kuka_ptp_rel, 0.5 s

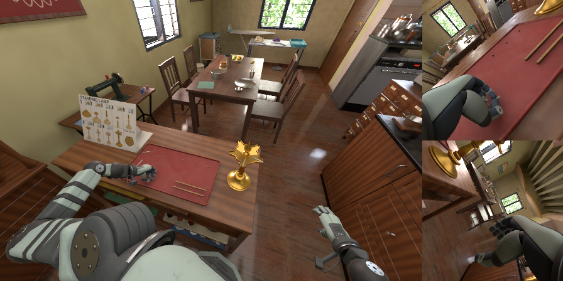R joints 113 55 12 128 -34 38 -107, 466 -217 950, 43 -1 -90, 78 50 36, 52, tips 13 7 104, 18 71 105, 4 71 105, -11 72 102. L joints 128 132 52 97 57 -3 -113, 269 511 866, 1 -26 -96, -100 -10 1, 0, tips 15 -31 90, 16 -44 91, 5 -37 57, -8 -34 51. Torso joints 814. Base. Head 33 46. Camera 120 44 1549, 58 37 -72, 54 -84 0

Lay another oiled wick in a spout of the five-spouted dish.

R: GRIP(51.6)
L: PTP_REL {A1 -1.78, A2 -0.61, A3 3.65, A4 2.34, A5 1.97, A6 -0.28, A7 2.69}
